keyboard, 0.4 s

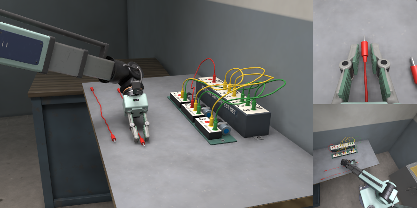R -45 459 952, 19 57 -80, -97 0 -23, 19. Base. Camera 478, 0 35 94, 100 0 0

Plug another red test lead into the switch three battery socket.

> f1 s1 x19
